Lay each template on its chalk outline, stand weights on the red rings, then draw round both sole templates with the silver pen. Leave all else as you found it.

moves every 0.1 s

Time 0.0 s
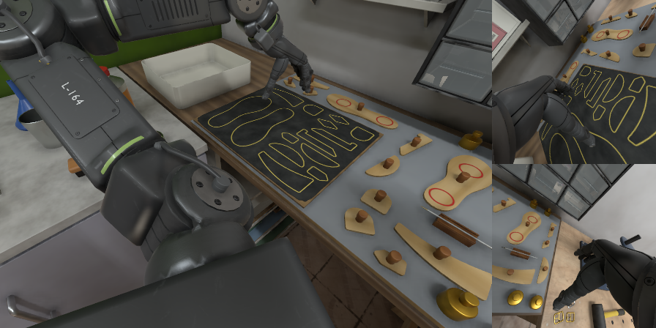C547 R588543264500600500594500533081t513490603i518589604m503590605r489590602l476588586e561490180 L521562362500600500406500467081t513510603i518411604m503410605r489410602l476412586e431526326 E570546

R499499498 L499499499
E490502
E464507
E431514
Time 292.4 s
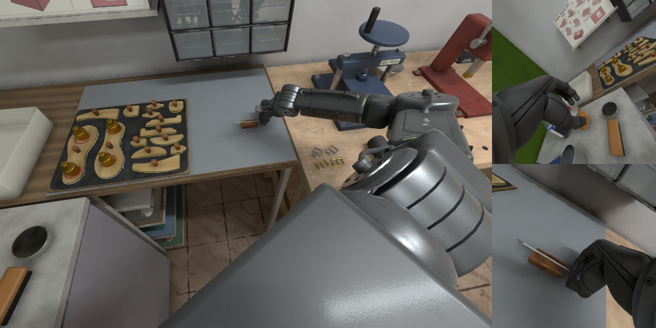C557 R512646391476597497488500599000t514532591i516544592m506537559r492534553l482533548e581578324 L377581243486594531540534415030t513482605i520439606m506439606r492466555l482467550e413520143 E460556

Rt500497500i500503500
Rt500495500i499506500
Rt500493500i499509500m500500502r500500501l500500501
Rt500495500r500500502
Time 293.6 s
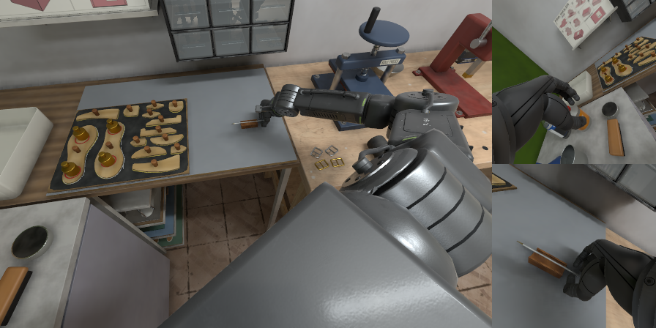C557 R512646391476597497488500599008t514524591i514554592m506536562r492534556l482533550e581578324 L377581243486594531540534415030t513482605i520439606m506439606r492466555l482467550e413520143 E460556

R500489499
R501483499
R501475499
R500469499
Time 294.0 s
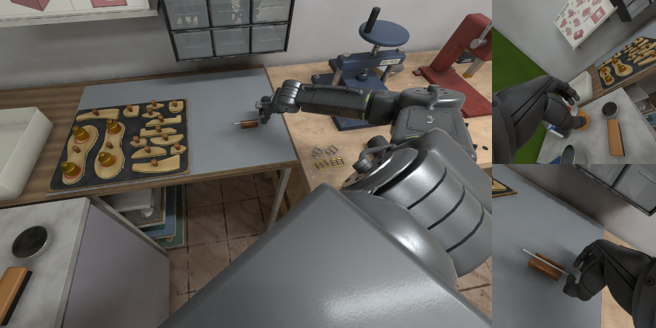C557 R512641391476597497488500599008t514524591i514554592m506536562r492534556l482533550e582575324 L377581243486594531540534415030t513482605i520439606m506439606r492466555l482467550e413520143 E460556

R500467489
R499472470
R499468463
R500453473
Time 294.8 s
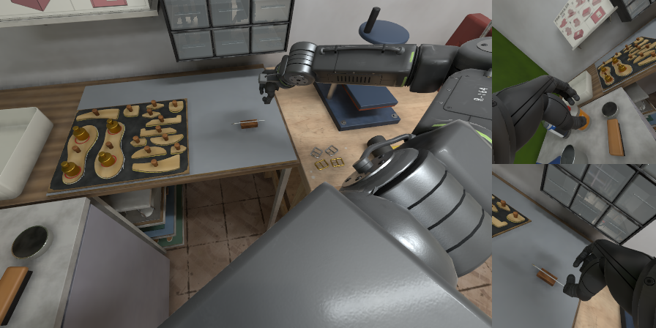C557 R511610382479598501475493597008t514525591i514554592m506536562r492534556l482533550e590551322 L377581243486594531540534415030t513482605i520439606m506439606r492466555l482467550e413520144 E460556

R492438446521459497500e517421465
R493442430522458499500
R495448430520462501500
R495455437515469502500
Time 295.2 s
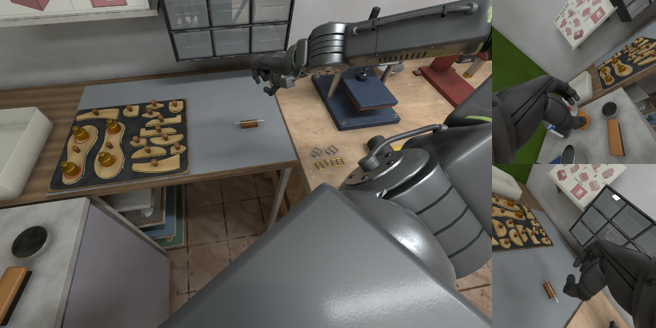C557 R508589364478596516435473571008t514525591i514554592m506536562r492534556l482533550e596526309 L377581243486594531540534415030t513482605i520439606m506439606r492466555l482467550e413520144 E460556

R496468454510478502500
R498482474
hold
R500499498499498501500
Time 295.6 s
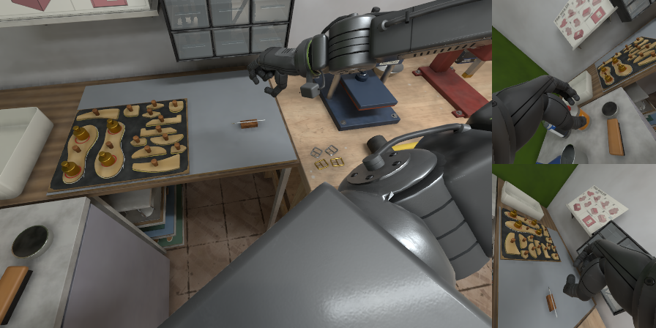C557 R507581352473594521423466554008t514525591i514554592m506536562r492534556l482533550e597517299 L377581243486594531540534415030t513482605i520439606m506439606r492466555l482467550e413520144 E460556

hold
hold
R501500499
hold
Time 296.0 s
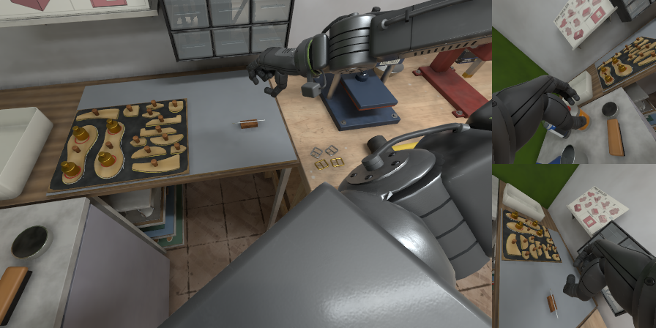C557 R507581352472594519423466554008t514525591i514554592m506536562r492534556l482533550e596516299 L377581243486594531540534415030t513482605i520439606m506439606r492466555l482467550e413520144 E460556

Rt501498503i500503504m499500503
Rt500489510i498514511m499504518
Rt500477513i502526512m498523536
Rt500474510i503529507m499544538
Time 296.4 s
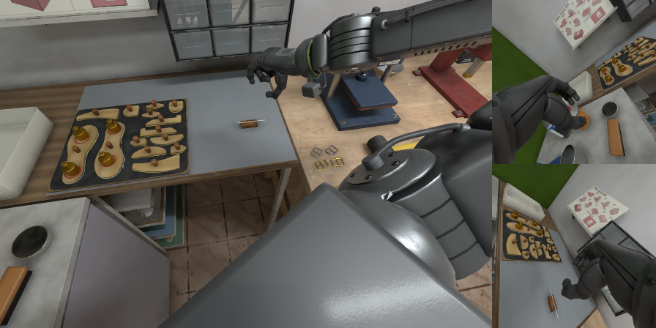C557 R507581352472594519423466554029t515514601i513569603m504540582r492534556l482533550e596516299 L377581243486594531540534415030t513482605i520439606m506439606r492466555l482467550e413520144 E460556

Rt499477503i505519501m500547523
Rt498487499i505508499m502533506
Rt498493499i503502500
hold
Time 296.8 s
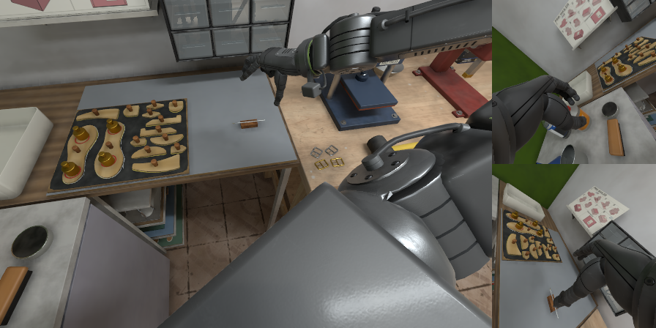C557 R507581352472594519423466554081t513491604i519587605m505588605r492534556l482533550e596516299 L377581243486594531540534415030t513482605i520439606m506439606r492466555l482467550e413520144 E460556

hold
B502500503
B512502515
B526505533
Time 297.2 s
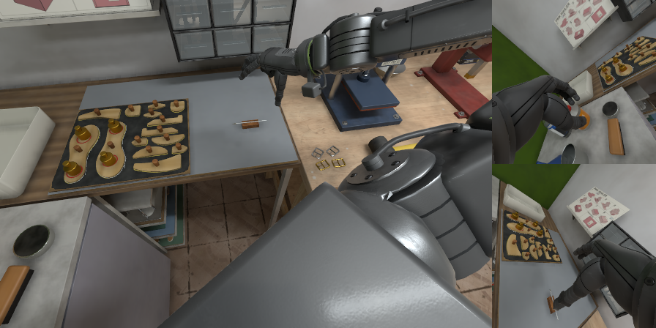C557 R507581352472594520423466554081t512490603i520589604m505589605r492534556l482533550e595516300 L377581243486594531539534415030t513482605i520439606m506439606r492466555l482467550e412520145 E460556

B540509550
B547511560
B549511562
B543509556
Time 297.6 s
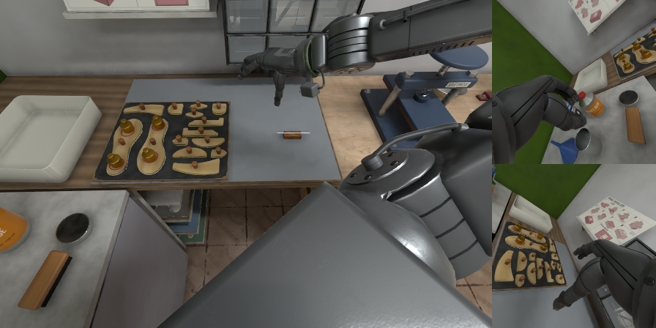C557 R507581352472594519423466554081t512490603i520589604m505589605r492534556l482533550e597516299 L377581243486594531540534415030t513482605i520439606m506439606r492466555l482467550e413520143 E460556

B532507542
B516504522
R507497494501500501500
R506498496
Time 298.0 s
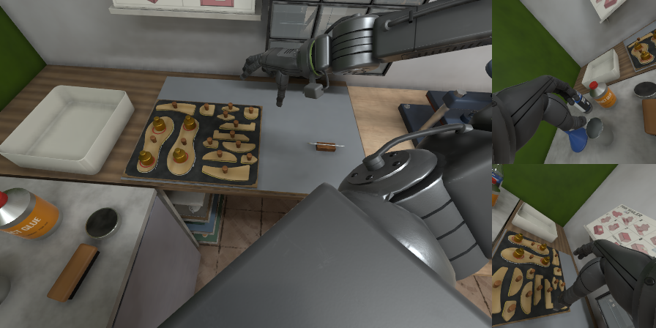C557 R508581351473594519423466554081t512490603i520589604m505589605r492534556l482533550e599516297 L378581242486594531540534415030t513482605i520439606m506439606r492466555l482467550e416519142 E460556

hold
hold
hold
hold
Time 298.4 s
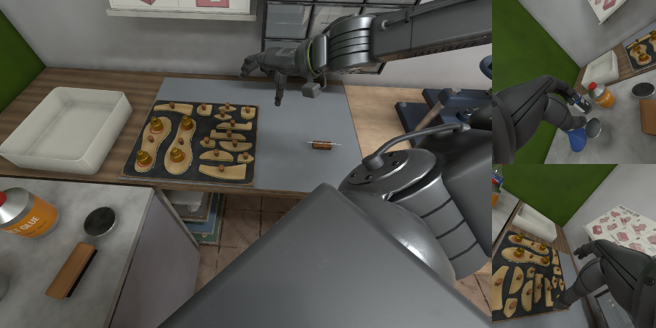C557 R507581352472594519423466554081t512490603i520589604m505589605r492534556l482533550e596516299 L377581243486594531540534415030t513482605i520439606m506439606r492466555l482467550e413520144 E460556

hold
hold
hold
hold
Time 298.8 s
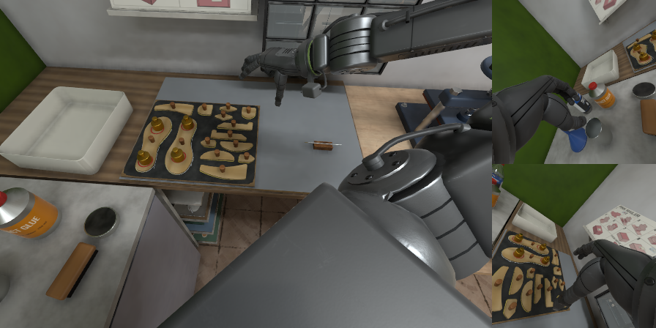C557 R507581352472594520423466554081t512490603i520589604m505589605r492534556l482533550e596516299 L377581243486594531540534415030t513482605i520439606m506439606r492466555l482467550e413520144 E460556

hold
hold
hold
hold
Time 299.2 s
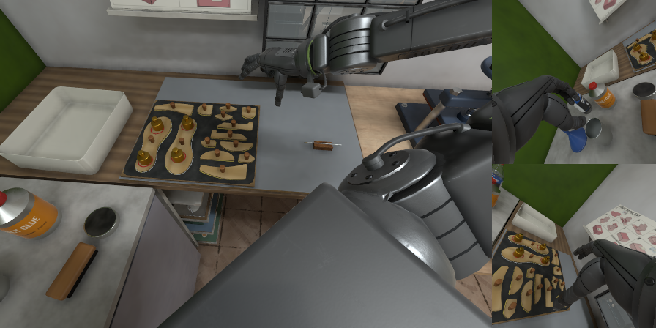C557 R507581352472594520423466554081t512490603i520589604m505589605r492534556l482533550e597516299 L377581243486594531540534415030t513482605i520439606m506439606r492466555l482467550e413520144 E460556

hold
hold
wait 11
R485507505499501499500t500508501i500492501m500494500
R470515510499502498500t500514501i500487501m500489500
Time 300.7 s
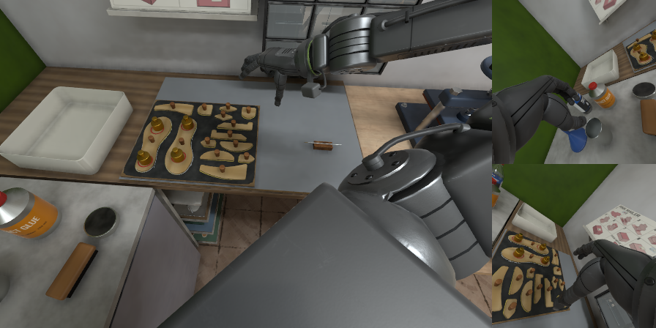C557 R506581353472594520423466554081t512492604i520587605m505588605r492534556l482533550e596517300 L377581243486594531540534415030t513482605i520439606m506439606r492466555l482467550e413520144 E460556

R459520515498503497500t500515501i500486501m500487501
R458521516498504497500t500512500i500488500m500487500
R459519516498505497500t500512500i500488500m500488500
R460520516498506497500t500506500i500490500m500488500e473627541
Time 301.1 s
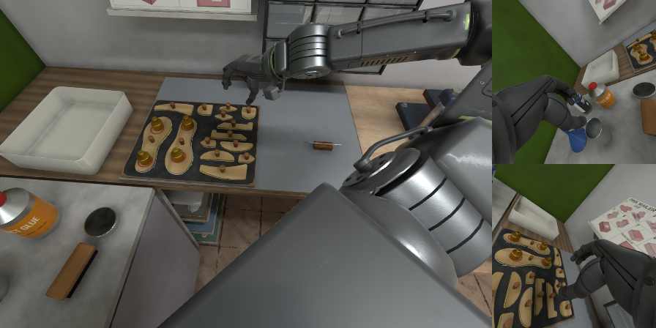C557 R492588357477596518424471558049t512509605i519569605m505571605r492534556l482533550e592538318 L377581243486594531540534415030t513482605i520439606m506439606r492466555l482467550e413520143 E460556

R456523518497507497500t500506500i500495500m500495500e450640534
R448527519495507496500t500499500i501500500e429618530
R437530520495508494500t500503500i500499500m500500499r500500499l500500499e412587527
R428532522494508493500t500500499i500499500m500499500r499500500l501500500e406555525
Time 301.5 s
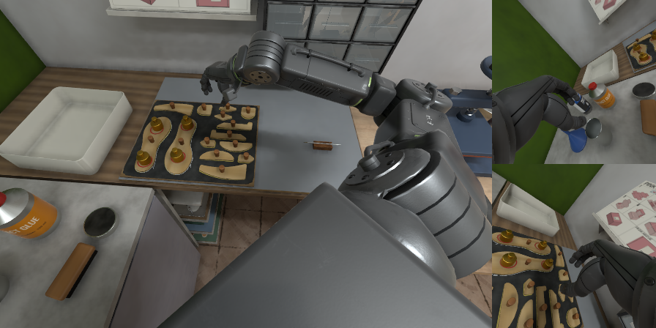C557 R476597365482597514428477566040t512512605i520565606m505566605r492534555l482533550e572579329 L377581243486594531540534415030t513482605i520439606m506439606r492466555l482467550e413520143 E460556

R424534523494509492500t500502500l501500500e407530522
R423535524494509493500t500502500i500498500m500498501r500500499l500500499e410511519
R425535525495510493500t500501500i500499500m501500500r501500500l499500500e411503512
R426535526495509494500m500499500e410500504
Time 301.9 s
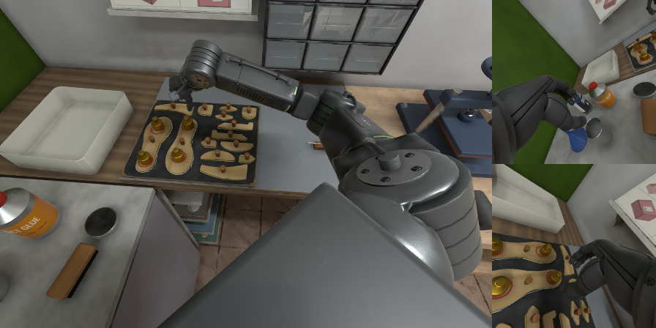C557 R452610373492599507434490574036t513515604i520563606m505564605r492534555l482533549e543587336 L378581243486594531540534415030t513482605i520439606m506439606r492466555l482467550e414520143 E460556

R428536526495509495500i500501500r500500501l500500501
R429538525495508495500
R441539521497506496500
R456537515499504498500
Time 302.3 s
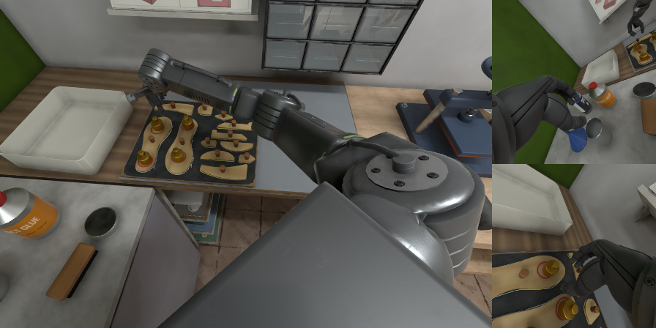C557 R429623382499600500441500581037t513515604i520564606m505564605r492534556l482533550e512585333 L378581243486594531540534415030t513482605i520439606m506439606r492466555l482467550e414520143 E460556

R476527508500502499500
R490514504
hold
R501500501501501501500
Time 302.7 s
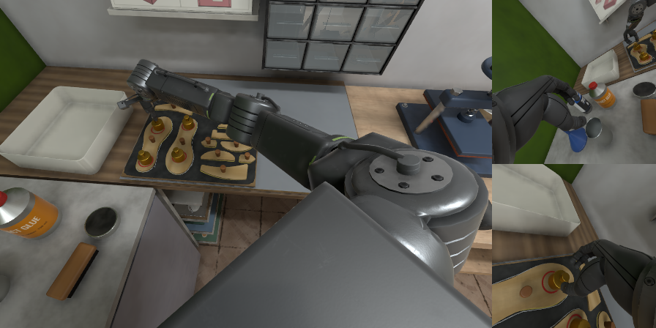C557 R422630384501600499442501581037t513515604i520564606m505564605r492534556l482533550e503583329 L378581243486594531540534415030t513482605i520439606m506439606r492466555l482467550e414520143 E460556

hold
hold
hold
hold
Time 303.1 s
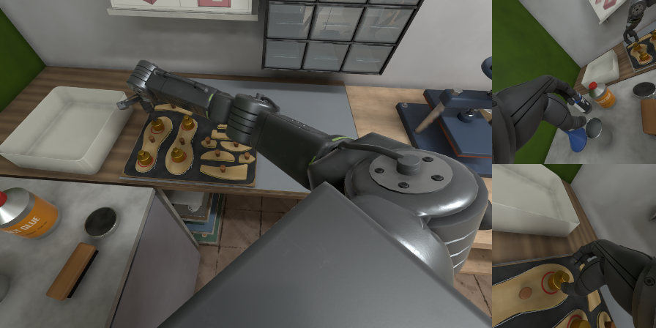C557 R422630384500600500443500582037t513515604i520564606m505564605r492534556l482533550e503583329 L378581243486594531540534415030t513482605i520439606m506439606r492466555l482467550e414520143 E460556

hold
R504499500
hold
hold
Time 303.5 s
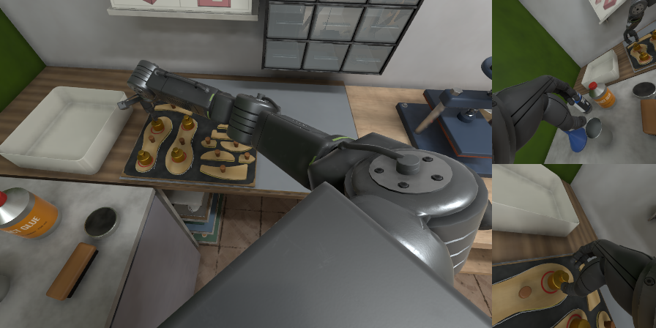C557 R422630384500600500443500582037t513515604i520564606m505564605r492534556l482533550e503584329 L378581243486594531540534415030t513482605i520439606m506439606r492466555l482467550e414520143 E460556

hold
hold
R503507500t500504500i500495500m500496500
R504514500t500505500i500494500m500495500
R504516500i500494500m500495500
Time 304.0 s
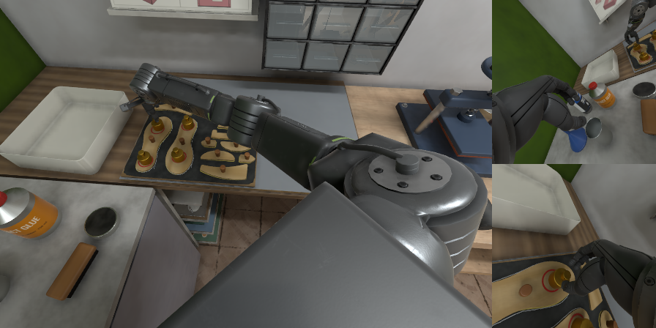C557 R423633384500600500443500582029t513518604i520559606m505560605r492534556l482533550e503584329 L378581243486594531540534415030t513482605i520439606m506439606r492466555l482467550e414520143 E460556

R503513500t500504500i500494500m500495500
Rt500503500i500494500m500495500
Rt500503500i500494500m500495500
Rt500504500i500494500m500495500
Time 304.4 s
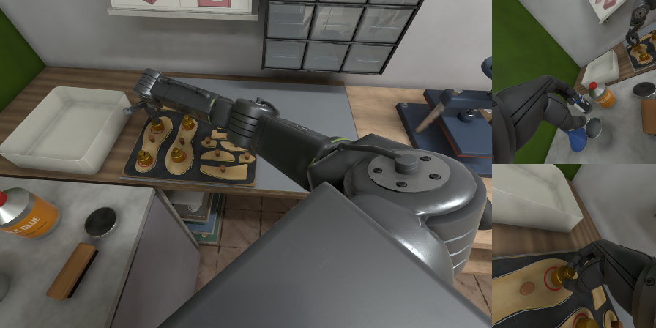C557 R423635384500600500443500582019t513522604i520552606m505554605r492534556l482533550e503585328 L378581243486594531540534415030t513482605i520439606m506439606r492466555l482467550e414520143 E460556

Rt500504500i500494500m500495500
Rt500504500i500494500m500495500
Rt500504500i500498499m500495500
Rt500499500m500495500
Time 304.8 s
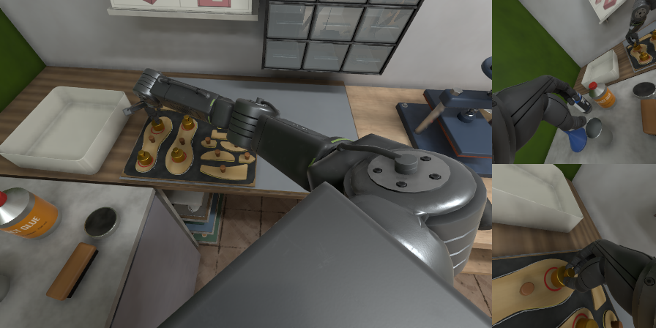C557 R423635384500600500443500582011t513525605i520549606m505548606r492534556l482533550e503585328 L378581243486594531540534415030t513482605i520439606m506439606r492466555l482467550e414520143 E460556

Rt500499500m500495500
Rt500502500i500498500m500499500
Rt501509498i499495499m500498498r500500499l501500499
Rt501513497i499493498m500496497r500500497l501500498
Rm500495497
Rl501500498
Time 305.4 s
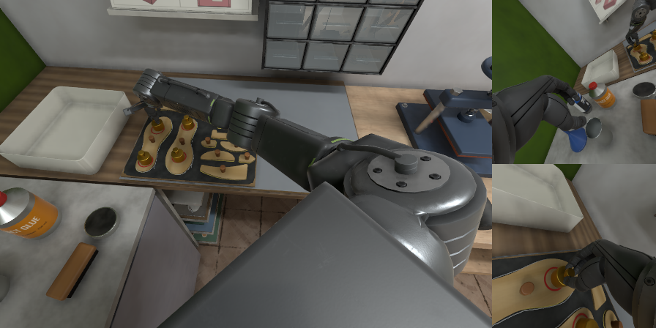C557 R423635384500600500443500582009t513526605i521548606m505546605r492534554l483533549e503585328 L378581243486594531540534415030t513482605i520439606m506439606r492466555l482467550e414520143 E460556

Rt501511497i498493498r500500498l500500498
R501499498r500500498
R500499497r500500498l500500498
R500499495
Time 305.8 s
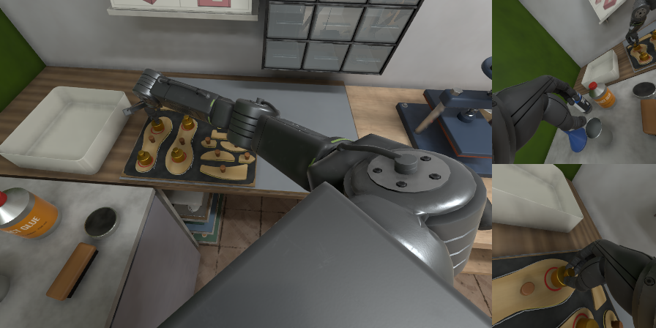C557 R423635384500600500443500582008t512526605i520548606m505546605r492533551l482533546e503586328 L378581243486594531540534415030t513482605i520439606m506439606r492466555l482467550e414520143 E460556

R499499494r500500498l500501498
R499499493
R498500494
R499500495t502513496i498492497r500501498l500501498
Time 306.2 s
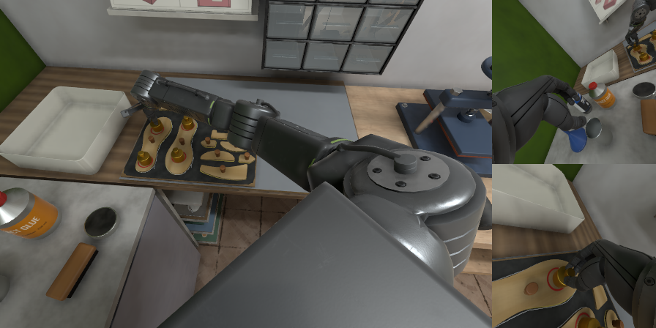C557 R422635382500600500443500582008t512526605i520547606m505546605r492533550l482534545e503586328 L378581243486594531540534415030t513482605i520439606m506439606r492466555l482467550e414520143 E460556

Rt502514495m499495498
Rt502516495i498491496m499494498
Rt502515495r499501499
Ri498490496m500495498
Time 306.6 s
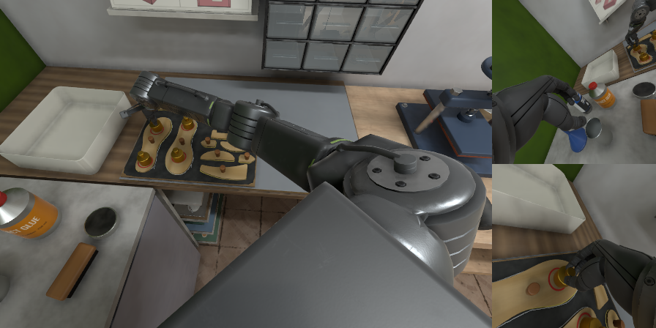C557 R422635382500600500443500582007t512527604i520548606m504545605r492534548l482535543e503586328 L378581243486594531540534415030t513482605i520439606m506439606r492466555l482467550e414520143 E460556

hold
hold
R501498499
R501497499t502510497i498492497m500498499r500501499
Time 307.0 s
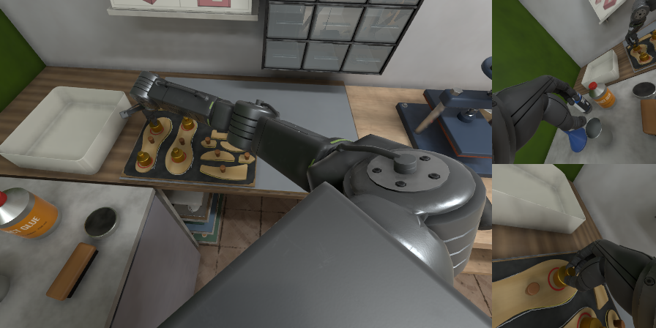C557 R422635382500600500443500582007t512527604i520548606m505545605r491535547l482535543e503586328 L378581243486594531540534415030t513482605i520439606m506439606r492466555l482467550e414520143 E460556

R501497498
R501497497
R501497497i498491497m500497499
R500498496t502512496i498490496m500496498
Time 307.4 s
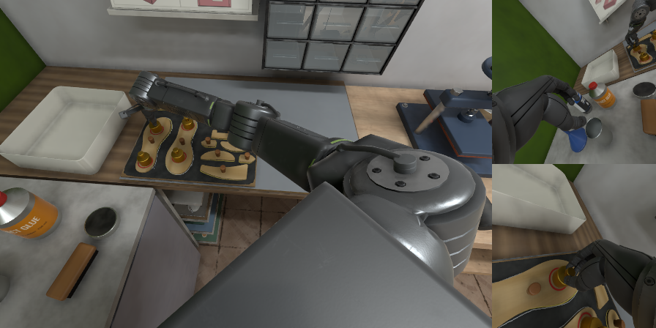C557 R422635381500600500443500582008t512527604i520548606m505546605r491536547l482535543e503586328 L378581243486594531540534415030t513482605i520439606m506439606r492466555l482467550e414520143 E460556

R500499497t502513496i498489496m500495498
R501501498t502514495
Rt502514496
hold
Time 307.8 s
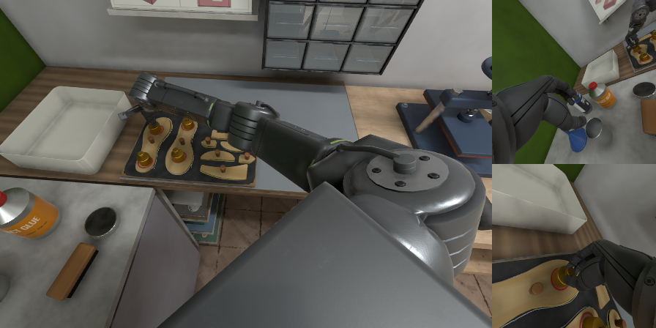C557 R421635380500600500443500582007t512527604i520548606m505545605r491536547l482535543e503587328 L378581243486594531540534415030t513482605i520439606m506439606r492466555l482467550e414520143 E460556

hold
hold
R501497500
R501496500
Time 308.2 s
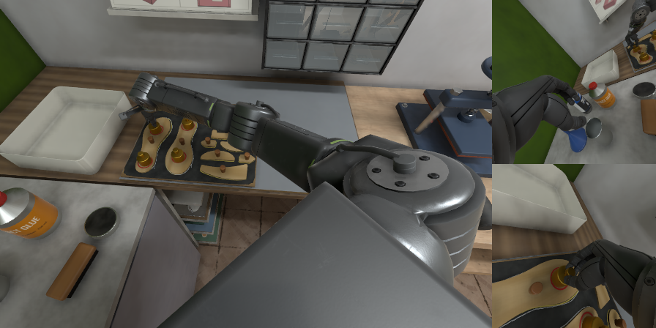C557 R421635380500600500443500582007t512527604i520548606m505545605r491536547l482535543e503587328 L378581243486594531540534415030t513482605i520439606m506439606r492466555l482467550e414520143 E460556

R502496500
R503497501
hold
R503498502i498488495
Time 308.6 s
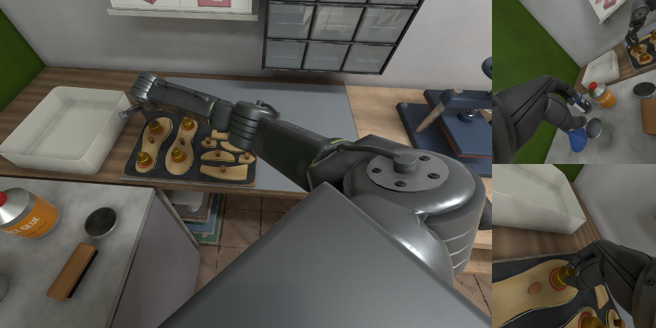C557 R422635381500600500443500582007t512527604i520548606m505545605r491536547l482535543e503587328 L378581243486594531540534415030t513482605i520439606m506439606r492466555l482467550e414520143 E460556

R502499501
R502501501
hold
hold
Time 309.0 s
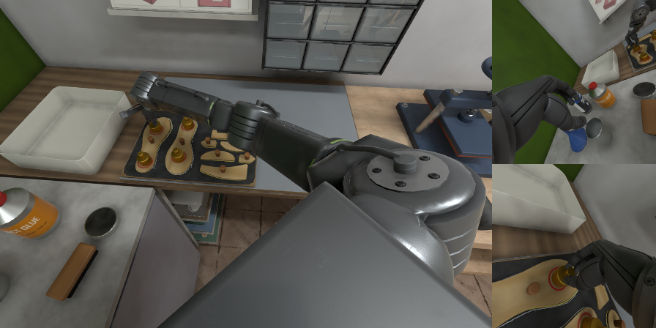C557 R422635381500600500443500582006t512527604i521547606m505545605r491536547l482535543e503586328 L378581243486594531540534415030t513482605i520439606m506439606r492466555l482467550e414520143 E460556

hold
Rt502511497i497492497m500497499
Rt501504499i499497499m500499499
Rt500499500i500501500m500501500
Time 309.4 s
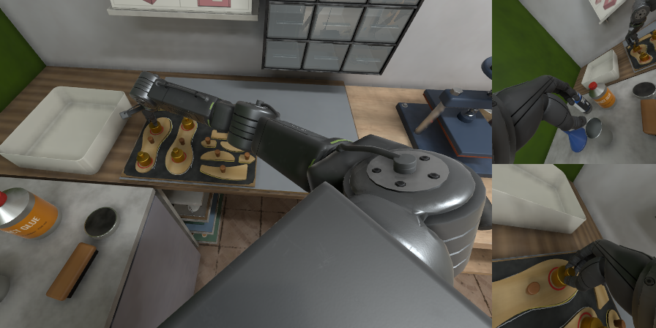C557 R422635381500600500443500582007t512527604i521548606m505545606r491536547l482535543e503586328 L378581243486594531540534415030t513482605i520439606m506439606r492466555l482467550e414520143 E460556

Rt500499500m500501500
Rt500498500i500501500m500502500
Rt500498500i500502500m500502500
Rt500495500i500507500m500508500r500499501l500500501
Rt501490500i499512499m500515499r500498503l501498502
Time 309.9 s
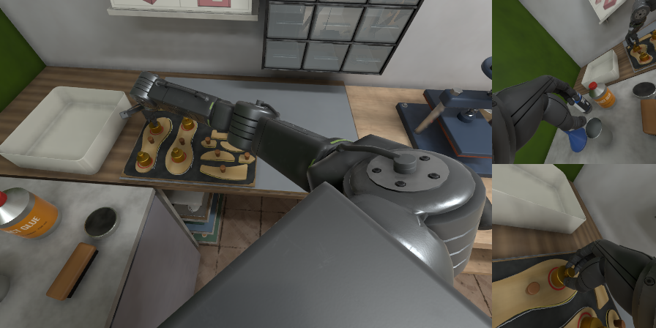C557 R422635381500600500443500582015t512523605i522552606m505549606r491535547l482535543e503586328 L378581243486594531540534415030t513482605i520439606m506439606r492466555l482467550e414520143 E460556

Rt501490500i499512500m500515500r500499505l500499504
Rt501494500i499508500m500509500l500499503
Rt500498500m501503500r500500502
Rr500500502l500500501
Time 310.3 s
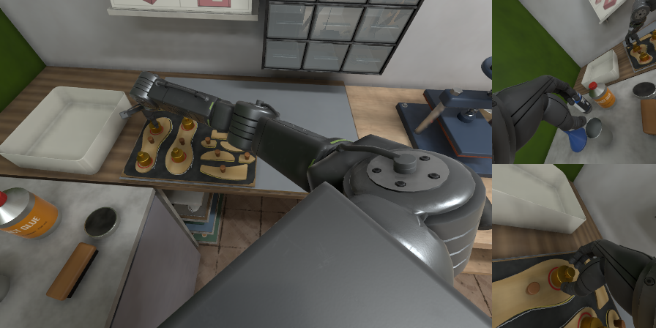C557 R422635381500600500443500582036t513515605i520563606m505563605r492534552l481533547e503586328 L378581243486594531540534415030t513482605i520439606m506439606r492466555l482467550e414520143 E460556

Rl500500501
Rr500500502
Rr500500502l501500501
Rl501500501
R502498500r500500502l501500501
R502496500l500500501
R502493499l500500501
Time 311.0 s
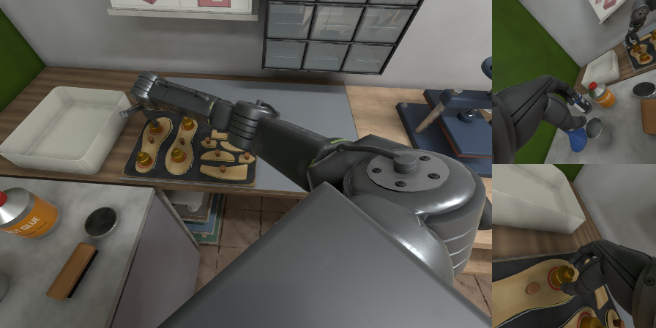C557 R422635381500600500443500582036t513515605i520564606m506563605r492534555l482533549e503586328 L378581243486594531540534415030t513482605i520439606m506439606r492466555l482467550e414520143 E460556

R501486499l500500501
R501478499
R502462497
R505448493
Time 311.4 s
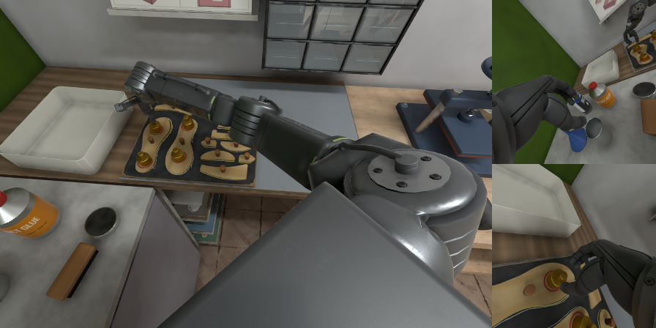C557 R422626381500600500443500582036t513515605i520564606m506563605r492534556l482533550e504585329 L378581243486594531540534415030t513482605i520439606m506439606r492466555l482467550e414520143 E460556

R512439480501498501500
R520439466503496502500e535490519
R532455451504495503500e553488524
R543471442505493504500e565482525
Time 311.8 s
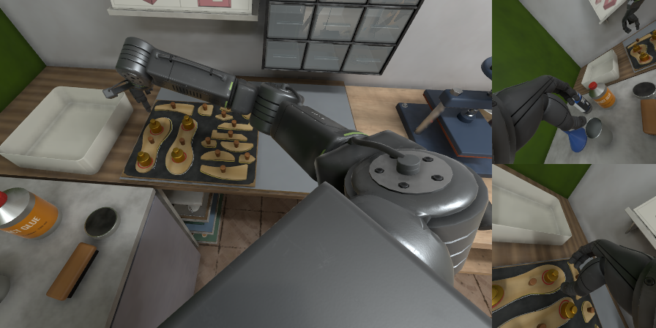C557 R428608370497600505440494580036t513515605i520564606m506563605r492534556l482533550e515582335 L378581243486594531540534415030t513482605i520439606m506439606r492466555l482467550e414520143 E460556

R556483444505492504500e576472524
R567484454505491505500e584462519
R576482468504491505500e588464509
R580479478504491505500e592469497
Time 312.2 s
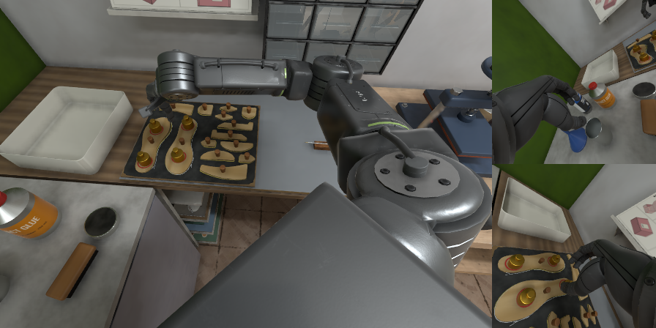C557 R449602356490599512433484572036t513515605i520564606m506563605r492534556l482533550e541571342 L378581243486594531540534415030t513482605i520439606m506439606r492466555l482467550e414520143 E460556

R582475486504491505500
R581473492505490506500
R581472495505490506500
R581471497505491506500
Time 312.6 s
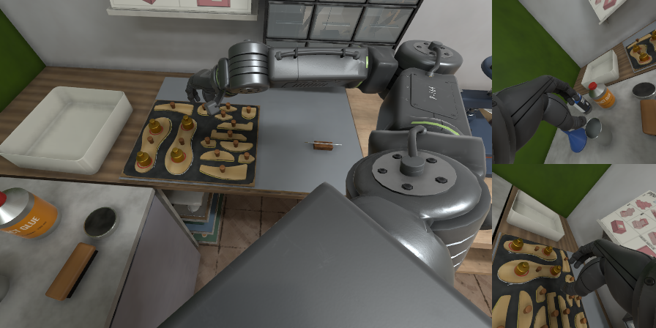C557 R476593353481597516427475563036t513515605i520564606m506563605r492534556l482533550e573561334 L377581243486594531540534415030t513482605i520439606m506439606r492466555l482467550e413520143 E460556

R581471497505492506500
R579471498504493506500
R570474498503494505500
R558478498502495504500
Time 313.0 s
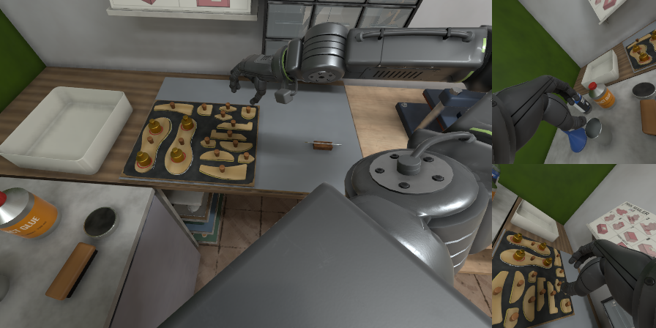C557 R500584352474595519424467556036t512515605i520564606m506563605r492534556l482533550e599544311 L377581243486594531540534415030t513482605i520439606m506439606r492466555l482467550e413520144 E460556

R537485500
R518492501501499501500
hold
hold
